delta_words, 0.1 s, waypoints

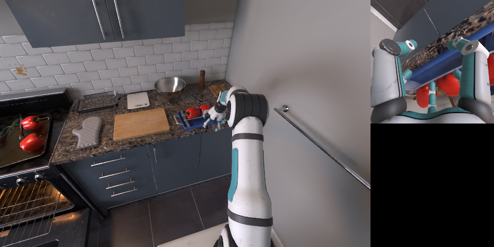R 182 702 810, -10 94 33, -29 -34 89, 106, tips 0 -61 146, 58 -19 147, 36 50 147, -36 49 146, -58 -19 147. Base. Head -16 41. Camera 1678, 0 66 75, 100 0 0

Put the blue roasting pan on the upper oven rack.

R down 29 tipaway 0 open 1t500500500i500500500m500500500r500500500l500500500 B500500500 E502500
